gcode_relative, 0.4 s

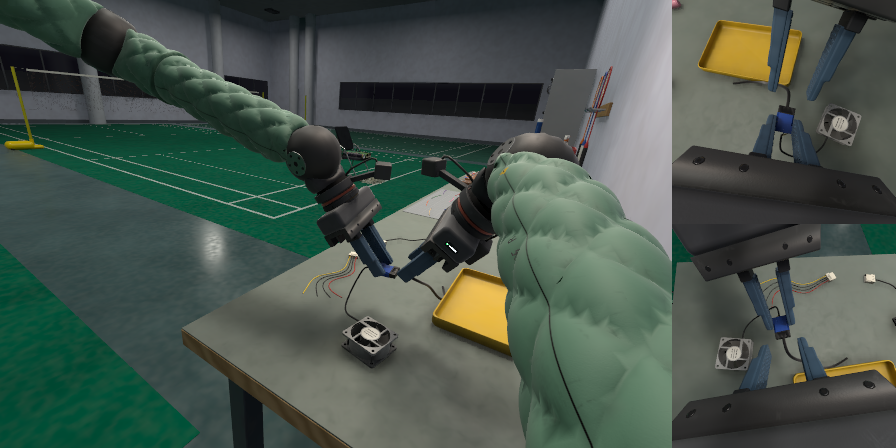R 763 -237 107, 6 61 -79, 96 18 21, 38. L 757 -184 91, 28 -52 -81, -96 -19 -21, 23. Camera 347 -435 327, 71 61 -34, 67 -74 6

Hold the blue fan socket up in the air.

T1 G91 G1 X1.0 Y11.3 Z-12.1 A0.0 B0.0 C0.0 S34.0
T2 G91 G1 X0.0 Y0.0 Z0.0 A0.0 B0.0 C0.0 S0.0
